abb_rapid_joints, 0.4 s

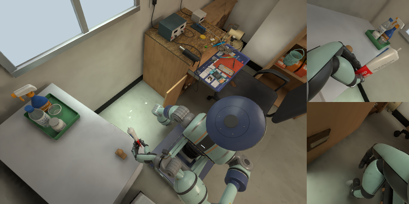R joints -4 40 -105 65 44 -33 -126, -178 -358 38, 0 0 -100, -99 -16 0, 16, tips 17 25 107, 17 69 108, 6 43 74, -10 40 66. L joints 109 4 -69 89 90 -51 104, 408 -272 952, -41 -81 -41, -91 36 21, 7, tips 15 -35 125, 21 -57 126, 4 -56 125, -13 -52 122. Torso joints 10. Camera 557 -120 1785, -39 -27 -88, -68 72 8
T_ROB_R: MoveAbsJ [-4.1,40.0,-105.2,65.3,44.1,-33.4,-125.9], vmax, fine, tool0;
T_ROB_R: g_MoveTo 15.6;
T_ROB_R: Set_thumb [17.3,25.5,106.6];
T_ROB_R: Set_index [17.4,68.8,108.1];
T_ROB_R: Set_middle [6.4,43.4,74.3];
T_ROB_R: Set_ring [-10.1,40.1,66.0];
T_ROB_L: MoveAbsJ [108.6,3.5,-68.9,88.9,89.8,-50.7,104.4], vmax, fine, tool0;
T_ROB_L: g_MoveTo 6.9;
T_ROB_L: Set_thumb [15.3,-34.8,124.9];
T_ROB_L: Set_index [21.0,-57.2,125.6];
T_ROB_L: Set_middle [4.4,-56.4,124.8];
T_ROB_L: Set_ring [-12.6,-52.1,121.7];
Set_torso [9.5];

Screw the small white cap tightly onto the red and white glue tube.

T_ROB_R: MoveAbsJ [-3.9,39.1,-105.3,63.8,45.3,-33.0,-127.0], vmax, fine, tool0;
T_ROB_R: Set_thumb [17.4,25.5,106.6];
T_ROB_R: Set_index [17.6,68.4,108.0];
T_ROB_R: Set_middle [6.3,43.8,74.7];
T_ROB_R: Set_ring [-10.2,40.1,66.1];
T_ROB_L: g_MoveTo 0.0;
T_ROB_L: Set_thumb [17.0,-52.8,118.9];
T_ROB_L: Set_index [20.2,-43.3,119.8];
T_ROB_L: Set_middle [4.4,-56.0,124.7];
T_ROB_L: Set_ring [-11.6,-48.8,120.5];
